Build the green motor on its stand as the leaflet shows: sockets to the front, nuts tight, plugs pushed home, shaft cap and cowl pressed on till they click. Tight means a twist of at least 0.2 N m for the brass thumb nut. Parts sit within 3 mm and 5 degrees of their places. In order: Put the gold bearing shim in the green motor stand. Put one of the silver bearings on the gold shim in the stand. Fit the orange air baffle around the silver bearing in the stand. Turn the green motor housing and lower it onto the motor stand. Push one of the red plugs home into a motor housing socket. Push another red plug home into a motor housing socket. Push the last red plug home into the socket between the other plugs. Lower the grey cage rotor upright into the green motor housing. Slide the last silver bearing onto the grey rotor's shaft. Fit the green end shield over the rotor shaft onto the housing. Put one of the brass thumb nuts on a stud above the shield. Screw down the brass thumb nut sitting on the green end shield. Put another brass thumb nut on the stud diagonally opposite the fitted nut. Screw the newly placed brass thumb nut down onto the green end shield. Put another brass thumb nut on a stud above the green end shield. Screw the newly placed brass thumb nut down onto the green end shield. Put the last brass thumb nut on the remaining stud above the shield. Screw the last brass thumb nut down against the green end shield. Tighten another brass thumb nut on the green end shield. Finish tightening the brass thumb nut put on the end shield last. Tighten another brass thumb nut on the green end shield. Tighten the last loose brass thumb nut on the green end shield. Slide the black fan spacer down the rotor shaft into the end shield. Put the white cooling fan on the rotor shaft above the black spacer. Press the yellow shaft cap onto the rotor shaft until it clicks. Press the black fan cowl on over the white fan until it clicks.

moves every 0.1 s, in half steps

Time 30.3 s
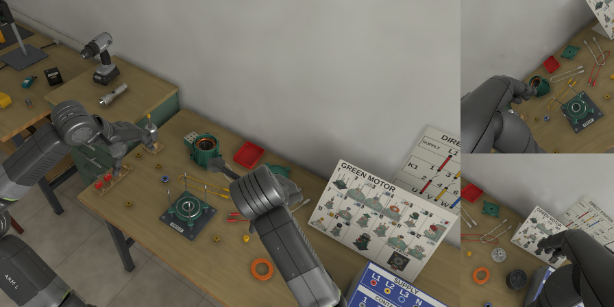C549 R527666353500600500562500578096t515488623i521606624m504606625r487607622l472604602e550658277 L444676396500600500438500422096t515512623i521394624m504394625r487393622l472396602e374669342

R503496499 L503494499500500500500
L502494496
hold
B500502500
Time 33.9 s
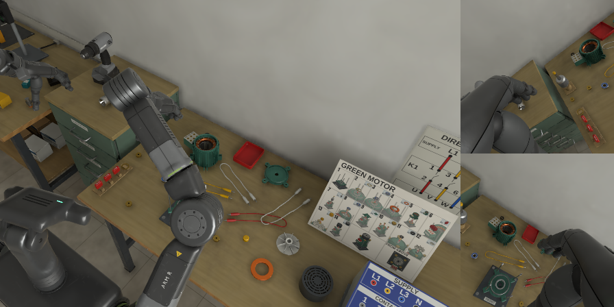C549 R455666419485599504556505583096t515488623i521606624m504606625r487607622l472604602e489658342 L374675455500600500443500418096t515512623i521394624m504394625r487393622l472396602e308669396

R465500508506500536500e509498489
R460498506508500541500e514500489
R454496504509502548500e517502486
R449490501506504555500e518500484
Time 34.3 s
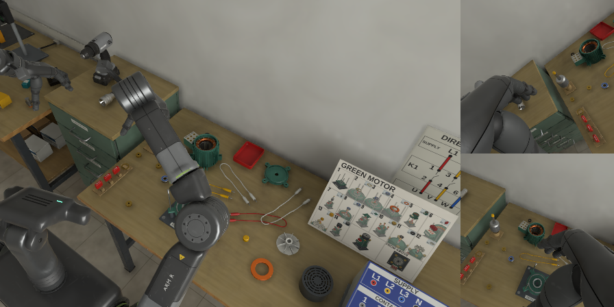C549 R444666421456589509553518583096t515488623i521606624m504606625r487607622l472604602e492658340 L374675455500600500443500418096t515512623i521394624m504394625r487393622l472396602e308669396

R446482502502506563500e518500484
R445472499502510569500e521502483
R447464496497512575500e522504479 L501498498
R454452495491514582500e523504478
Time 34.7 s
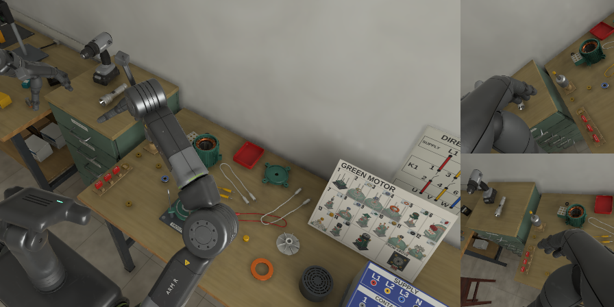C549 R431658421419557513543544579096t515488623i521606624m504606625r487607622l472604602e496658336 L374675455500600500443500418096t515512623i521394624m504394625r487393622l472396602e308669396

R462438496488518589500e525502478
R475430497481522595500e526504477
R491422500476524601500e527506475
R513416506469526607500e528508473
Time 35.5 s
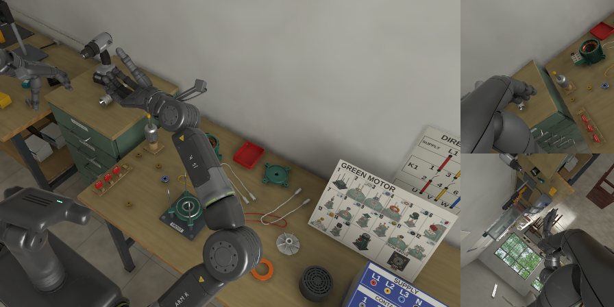C549 R440623427440439552456579542096t515488623i521606624m504606625r487607622l472604602e507661325 L374675455500600500443500418096t515512623i521394624m504394625r487393622l472396602e308669396

R626464533451528623500e525510470
R639486532450528625500
R645510528448526624500
R639530519451524623500
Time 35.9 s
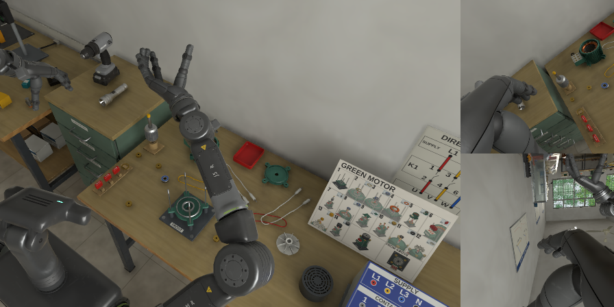C549 R472622435512443582411530534096t515488623i521606624m504606625r487607622l472604602e512663319 L374675455500600500443500418096t515512623i521394624m504394625r487393622l472396602e308669396

R632550509453524624500
R622568498454524622500e522516471
R617586485457526619500e528524471
R613606468458528613500e537536466
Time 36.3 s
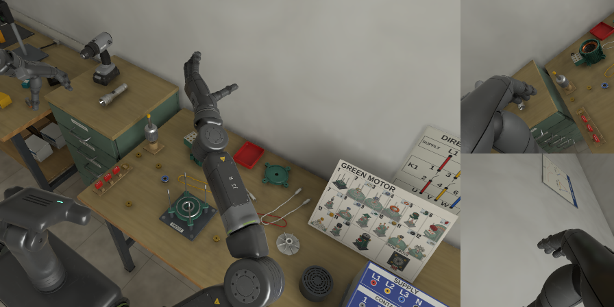C549 R498640435553503585421466551096t515488623i521606624m504606625r487607622l472604602e517667312 L374675455500600500443500418096t515512623i521394624m504394625r487393622l472396602e308669396

R607618452458530602500e541546462
R593624439456530588500e540550461
R574624428455528574500e538554460
R557622418455524565500e534554458
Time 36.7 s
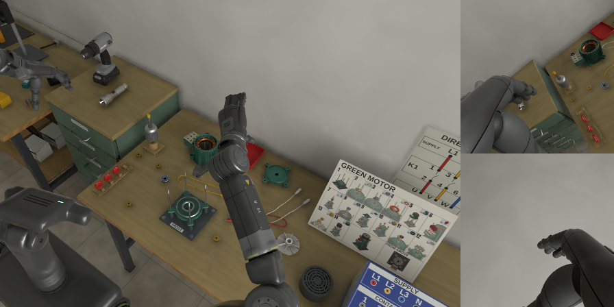C549 R516668421549560563462449577096t515488623i521606624m504606625r487607622l472604602e526677304 L374675455500600500443500418096t515512623i521394624m504394625r487393622l472396602e308669396

R540616413457522557500e529552456
R526608409456518553500e523548458
R513596409459514547500e518544460
R505584412460512539500e514540465
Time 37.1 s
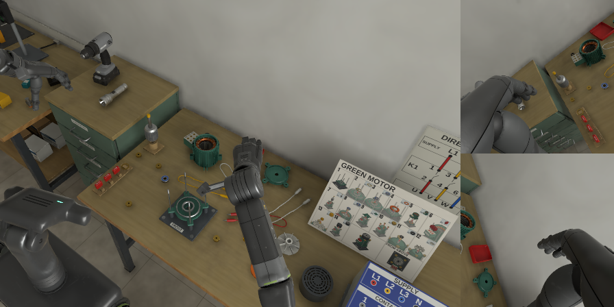C549 R520692401527589536488466593096t515488623i521606624m504606625r487607622l472604602e532688295 L374675455500600500443500418096t515512623i521394624m504394625r487393622l472396602e308669396

R499574416463510534500e510536467
R494560421466506531500e508532468
R490550425469504525500e505526474
R489540436473504521500
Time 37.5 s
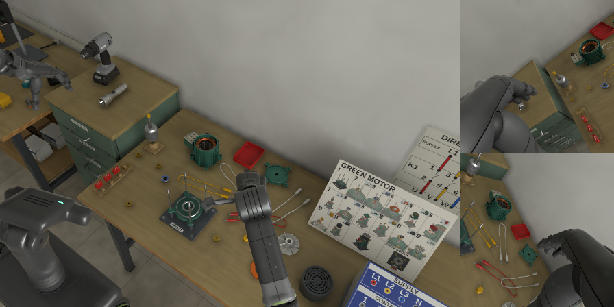C549 R518705384509599512498488599096t515488623i521606624m504606625r487607622l472604602e533695288 L375675455500600500443500418096t515512623i521394624m504394625r487393622l472396602e308669396

R491532448477502516500
R493522457483502512500
R495516467487502509500
R496510479491500505500
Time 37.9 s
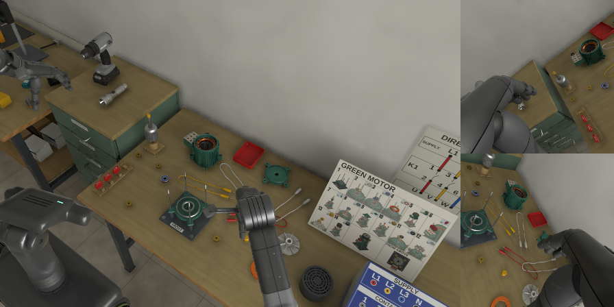C549 R516710375501600501500499600096t515488623i521606624m504606625r487607622l472604602e534698283 L374675455500600500443500418096t515512623i521394624m504394625r487393622l472396602e308669396

R498504490
R501500498499500502500
hold
hold
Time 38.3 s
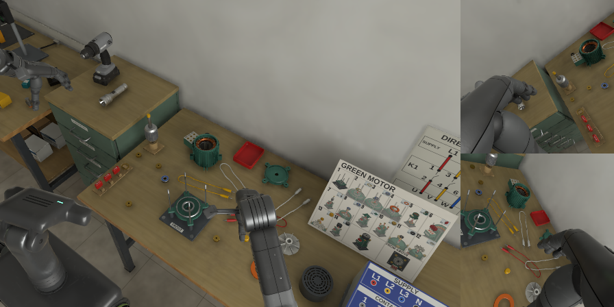C549 R516710374500600500500500600096t515488623i521606624m504606625r487607622l472604602e534698283 L374675455500600500443500418096t515512623i521394624m504394625r487393622l472396602e308669396

R500498500
hold
hold
R500498500
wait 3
L497500501
L490502502499498497500
L480504504499496497500
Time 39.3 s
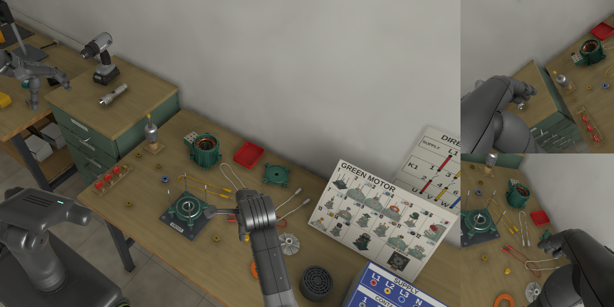C549 R516710374500600500499500600096t515488623i521606624m504606625r487607622l472604602e534698283 L373676455501600500444501417096t515512623i521394624m504394625r487393622l472396602e307670396

R500498500 L473508505500496496500e482516492
L467512505499496493500e477520487
L462516507497494492500e474526488
L459520508495494491500e473532492
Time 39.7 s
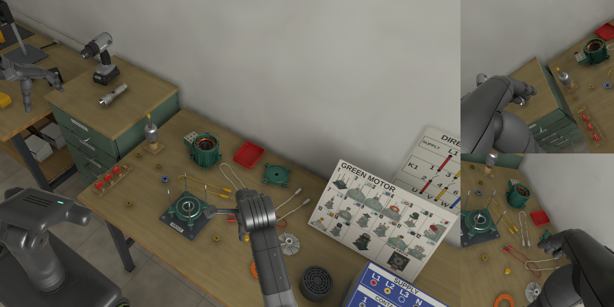C549 R516710374500600500499500600096t515488623i521606624m504606625r487607622l472604602e534698283 L366679456506600499447502415096t515512623i521394624m504394625r487393622l472396602e303674394

L458526510496494489500e470540493
L458532510496494489500e469546495
L462538511494496489500e472550498
L467542509492498488500e473554501
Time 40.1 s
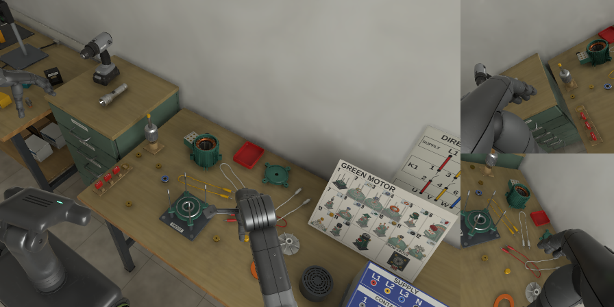C549 R516710374500600500499500600096t515488623i521606624m504606625r487607622l472604602e534698283 L358686458515599496450504413096t515512623i521394624m504394625r487393622l472396602e296684393

L476548509493500486500e476560504
L487552509493502486500e482562511
L500554511492506488500e488562517
L513552510492510488500e496560524
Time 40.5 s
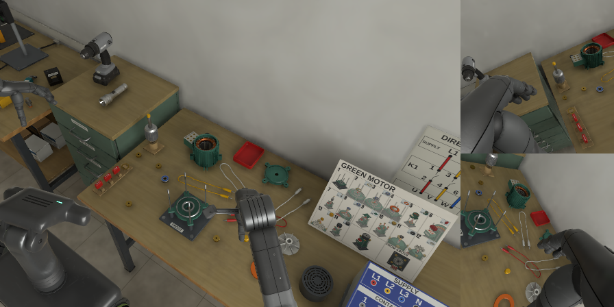C549 R516710374500600500499500600096t515488623i521606624m504606625r487607622l472604602e534698283 L356697460525596490448505415096t515512623i521394624m504394625r487393622l472396602e292697395

L527552508492512488500e503560532
L541548507493514490500e509556537
L553544504497518492500e515550540
L564538500498520495500e521542545
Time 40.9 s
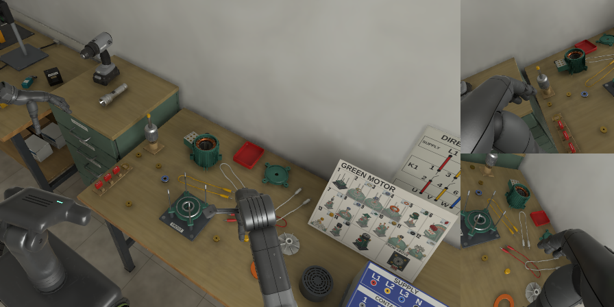C549 R516710374500600500499500600096t515488623i521606624m504606625r487607622l472604602e534698283 L365707461531594483439506421096t515512623i521394624m504394625r487393622l472396602e294709403

R503500499 L572530495499522497500e529538548
L579524490501524498500e534528551
L583518487504524500500e540524553
Re500504504 L584510483505524502500e544518553
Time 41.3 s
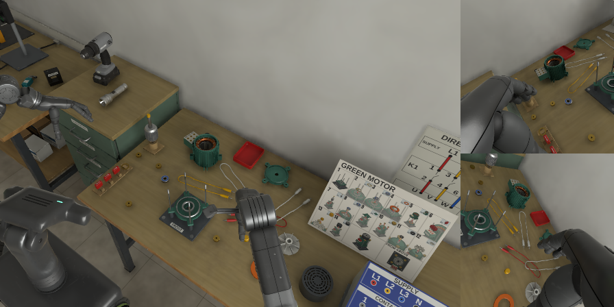C549 R516709374500600500499500600096t515488623i521606624m504606625r487607622l472604602e533698283 L381712459528594479426507433096t515512623i521394624m504394625r487393622l472396602e300716413

Re501506503 L584504479508526506500e541492545
Re500504504 L580498473510524507500e538480537
L575494470512522508500e537476534
Re499500497 L566496471513520510500e538476533
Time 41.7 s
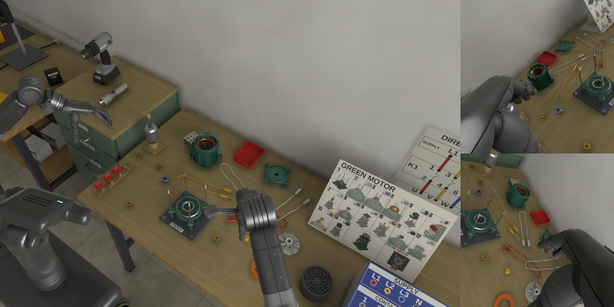C549 R516710374500600500499500600096t515488623i521606624m504606625r487607622l472604602e534698283 L397712454519597482416507447096t515512623i521394624m504394625r487393622l472396602e309713422

L561492473515520511500e537472525
L553492471515518511500e536470523
Re501502503 L545492474513514510500e530466516
L539494476513512510500e524466511
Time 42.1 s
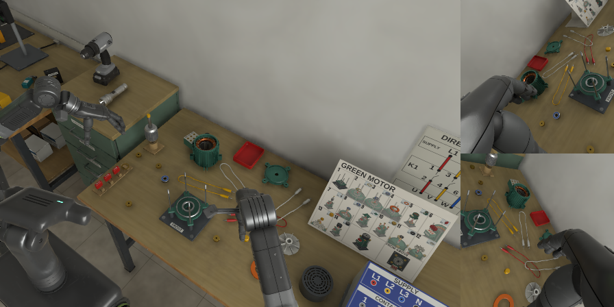C549 R516710374500600500499500600096t515488623i521606624m504606625r487607622l472604602e534698283 L407711449509599490409504458096t515512623i521394624m504394625r487393622l472396602e317707427

L531492479513510510500e523466508
L525492483511510509500e521470507
L520494485510508507500e515478505
L515496487508506506500e512482503
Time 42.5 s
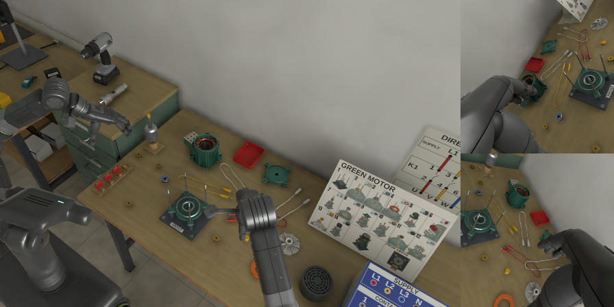C549 R516710374500600500499500600096t515488623i521606624m504606625r487607622l472604602e534698283 L412710446502600498407501464096t515512623i521394624m504394625r487393622l472396602e321700429

L509496491e509482500
L505496494503502503500
hold
hold
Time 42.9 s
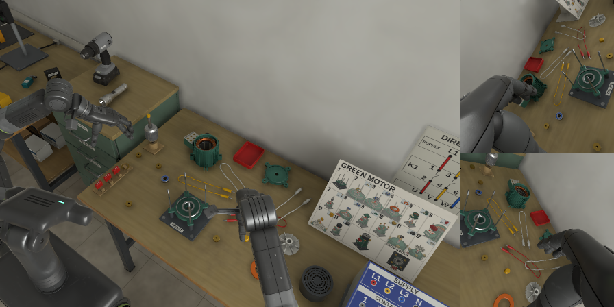C549 R516710374500600500499500600096t515488623i521606624m504606625r487607622l472604602e534699283 L413710445500600500406500465096t515512623i521394624m504394625r487393622l472396602e322698429

hold
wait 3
L499496497
hold
hold
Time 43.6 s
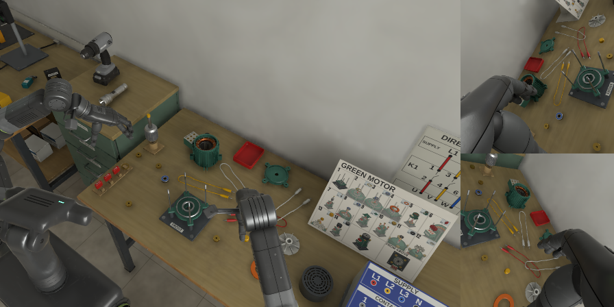C549 R516710374500600500499500600096t515488623i521606624m504606625r487607622l472604602e534699283 L413710445500600500406500465096t515512623i521394624m504394625r487393622l472396602e322698429

hold
Lm500501500
Li498500500m500515500r500508501l500501501
Li496500500m500547485r500538496l502520507
Li495500500m501555465r502563471l505552498
Lm502542453r502554450l507562471
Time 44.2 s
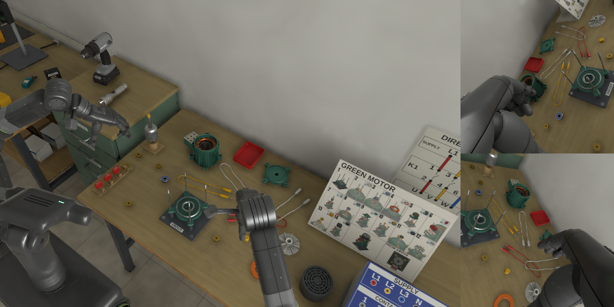C549 R516710374500600500499500600096t515488623i521606624m504606625r487607622l472604602e534699283 L413710445500600500406500465080t515512623i517394624m504439611r487433616l474420609e322698429

Li498500500m502518464r502527451l505541452
Lr501505473l502514464
Ll500500482
Lr501500498
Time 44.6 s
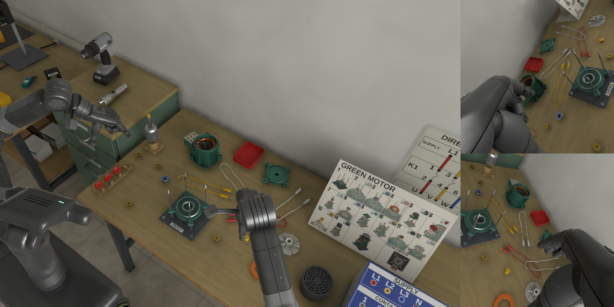C549 R516710374500600500499500600096t515488623i521606624m504606625r487607622l472604602e534699283 L413710445500600500406500465072t515512623i516395624m506457575r490460568l478462563e322698429

L497512507t500495501i500505501r500499498
L493536521t500489501i500511501
L488562536500502500500t500488501i500511501
L485580548t500487500i500512500
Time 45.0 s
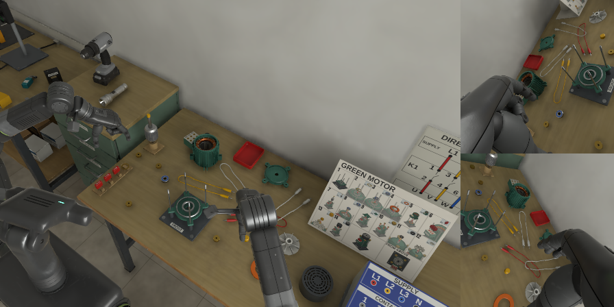C549 R516710374500600500499500600096t515488623i521606624m504606625r487607622l472604602e534699283 L412717449500600500406500466057t515502624i516405625m506457575r490459566l478461560e320702428

L484590554501502498500t500488500i500513500
L483596558503504499500t500487500i500513500
L483594556t500492500
L483596556500502500500t500486499i500512499m500500498r500500499l501499498e487526494
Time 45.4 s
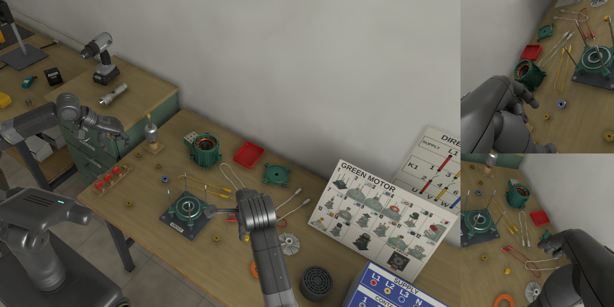C549 R516710374500600500499500600096t515488623i521606624m504606625r487607622l472604602e534699283 L409736461500600500405500468035t515488624i516420625m506457575r490459566l478461560e316710427

L484594554500502500500t499500500i500502500m500500499r500501500l501500499e493520497
L482594555t500498500i500502500e496520498
L482594553502504501500t501490499i501511499r500500499e503522503
L484594554t503472494i503528493m500500497r500500497l500500498e506520505
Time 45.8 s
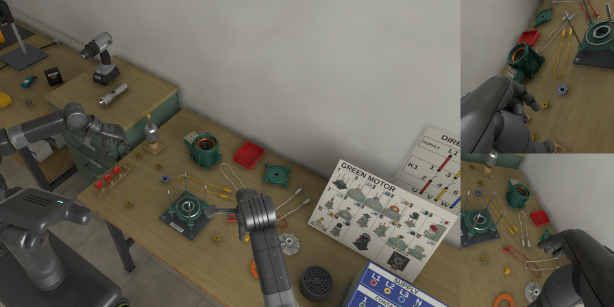C549 R516710374500600500499500600096t515488623i521606624m504606625r487607622l472604602e534698283 L405757473500600500405500470026t515482624i516426625m506457574r490460566l479461559e316714427

L486594555501502498500t500499500i499500500m500500501r500500501l500499500
L483594556501502498500t499509501i498488502l500500501
L482594553r500500502
L485590552502504501500
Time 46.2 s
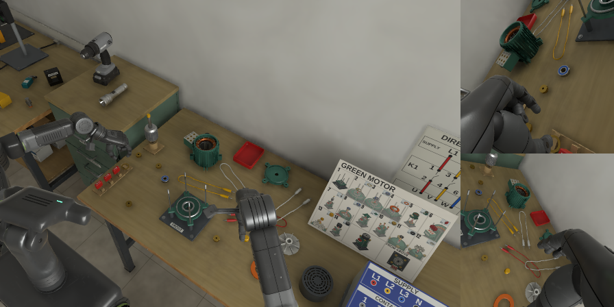C549 R516710374500600500499500600096t515488623i521606624m504606625r487607622l472604602e534698283 L402777484500600500404500472024t515480624i515426625m506457574r490460566l479461560e320719430

L487582549
L489566539
L491542525501500498500e519512511
L496516509e508502506
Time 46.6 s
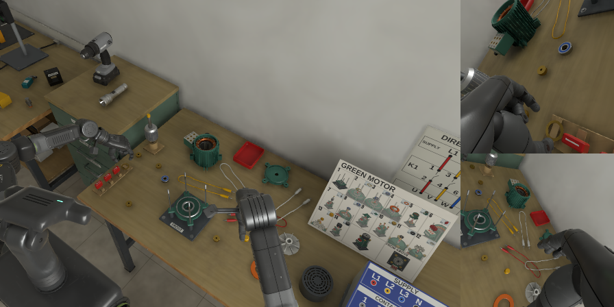C549 R516710374500600500499500600096t515488623i521606624m504606625r487607622l472604602e534698283 L399792493500600500404500473026t515482624i515425625m506457574r490460566l479461560e326724433

hold
hold
hold
hold
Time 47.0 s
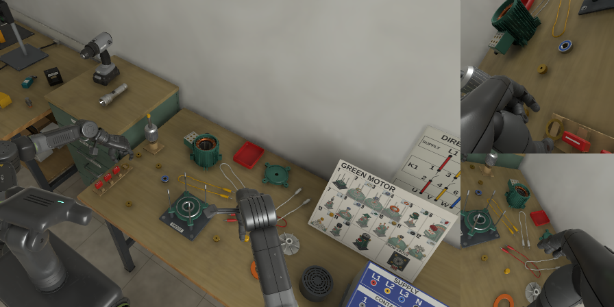C549 R516710374500600500499500600096t515488623i521606624m504606625r487607622l472604602e534699283 L399792493500600500404500473026t515482624i515425625m506457574r490460566l479461560e326724433

L500522500
L499546502
L500554500
L500546500
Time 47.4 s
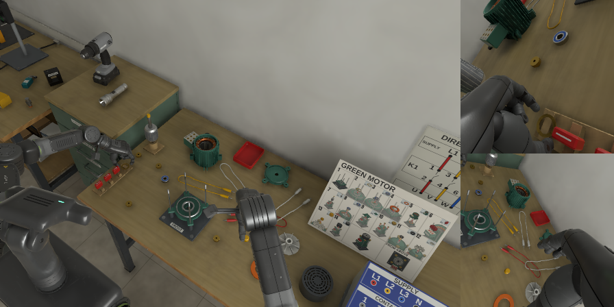C549 R516710374500600500499500600096t515488623i521606624m504606625r487607622l472604602e534699283 L399801493500600500404500473026t515482624i515425625m506457574r490460566l479461560e327727434

L500526500502500501500
hold
hold
L499500497t500500501
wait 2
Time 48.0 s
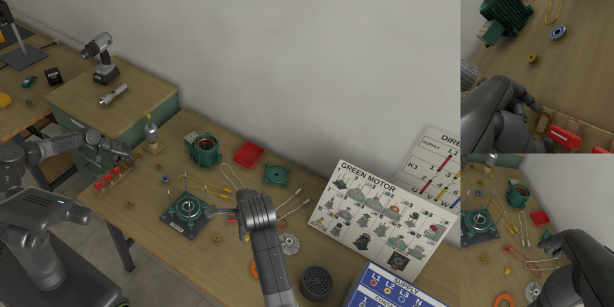C549 R516710374500600500499500600096t515488623i521606624m504606625r487607622l472604602e534699283 L399803494500600501404500473026t515482625i515425625m506457574r490460566l479461560e328729434

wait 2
Lt500494500i500505500
hold
Li500505500
Lt500494500i500501500
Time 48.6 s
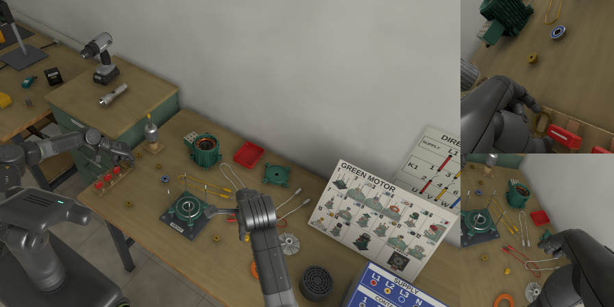C549 R516710374500600500499500600096t515488623i521606624m504606625r487607622l472604602e534699283 L399803494500600501404500473022t515479625i515427626m506457574r490460566l479461560e328729434

Lt500494500
Lt500493500
Lt500492499
Lt500491499
hold
Lt500498499i500502499
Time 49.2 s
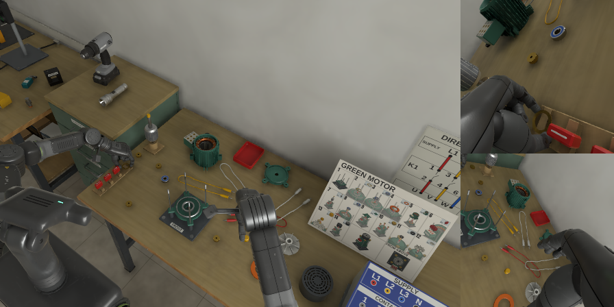C549 R516710374500600500499500600096t515488623i521606624m504606625r487607622l472604602e534699283 L399803494500600501404500473016t515473625i515427626m506457574r490460566l479461560e328729434

Lt501496499i501506499m500500498r500499498l500500499
Lm500500497l500500498
Li500504500r500500497
Lm500500497r500500497l501499498
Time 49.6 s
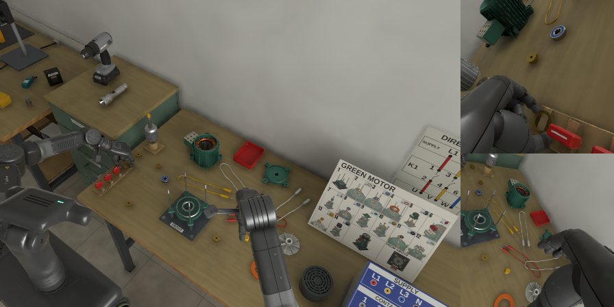C549 R516710374500600500499500600096t515488623i521606624m504606625r487607622l472604602e534699283 L399803494500600501404500473016t515474625i515429625m506457572r490460564l478461558e328729434

Ll501499498
hold
hold
L501474498
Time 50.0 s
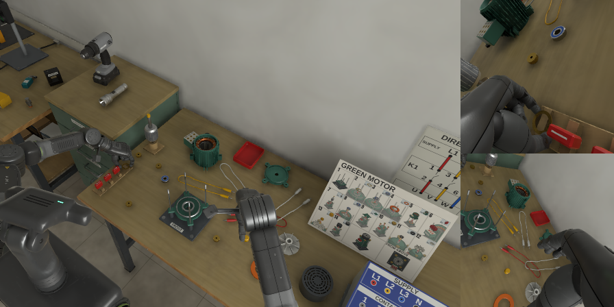C549 R516710374500600500499500600096t515488623i521606624m504606625r487607622l472604602e534699283 L399802494500600501404500473016t515474625i515429626m506457570r490460562l479460556e328729434

L504444495500502500500
L521418483500510500500
L540412465500520500500e499466502
L557418451500524500500e513468510
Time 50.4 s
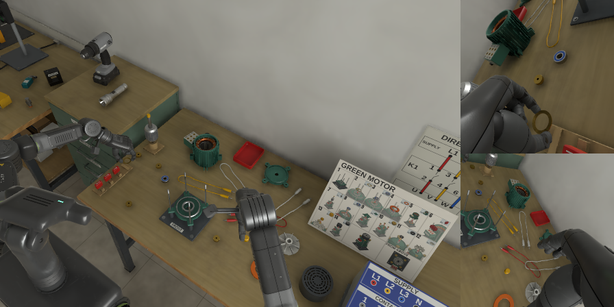C549 R516710374500600500499500600096t515488623i521606624m504606625r487607622l472604602e534698283 L405787489500600501402500482016t515473625i515428626m506457570r490460562l479460556e327724434

L568428443498524499500
L574438439497524501500
L576440438500526500500
L579444437500526500500
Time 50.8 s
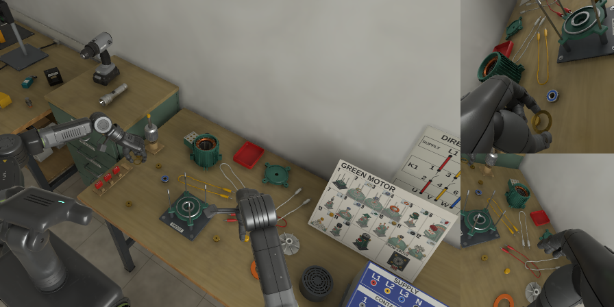C549 R516710374500600500499500600096t515488623i521606624m504606625r487607622l472604602e534699283 L420774477500600501400500500016t515473625i515428626m506457570r490460562l479460556e331719436

L577446436498524499500t499495499i501504499e542478515
L577444436498524499500e550476516
L575444435500526500500e552474515
L577448436500526500500
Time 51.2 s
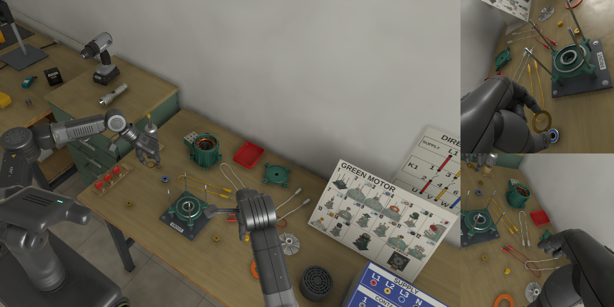C549 R516710374500600500499500600096t515488623i521606624m504606625r487607622l472604602e534698283 L436763464500600500402500519016t514473625i515428625m506457570r490460562l479460556e341715439

L577446436498524499500
L578444434498524499500
L575446435500524500500
L575448435501526498500e579474505
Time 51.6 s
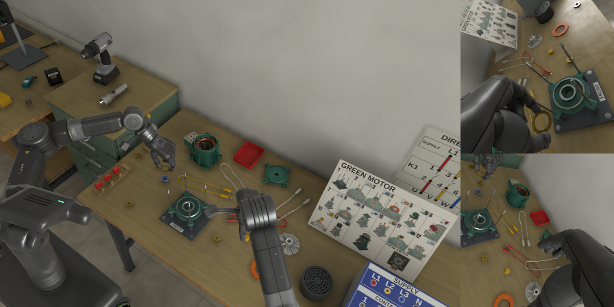C549 R516710374500600500499500600096t515488623i521606624m504606625r487607622l472604602e534698283 L453752451500600500407500536016t514473625i515428625m506457570r490460562l479460556e355711442

L578454434498526499500e581472500
L581468433498524499500
L578490434500524500500t501496499
L561534448501522498500
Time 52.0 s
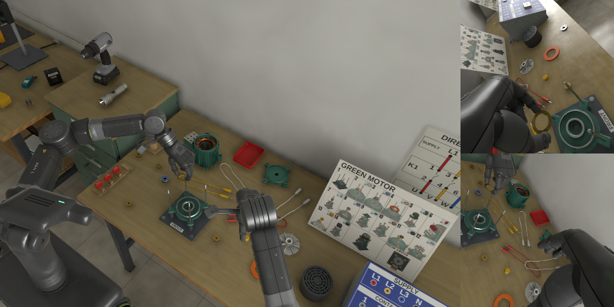C549 R517710374500600500499500600096t515488623i521606624m504606625r487607622l472604602e534698283 L470748437500600499415500552016t514473625i515428625m506457570r490460562l479460556e373707441

L534574469501518498500
L511600485e517548501
L500602496e508546501
L496588498e502542501
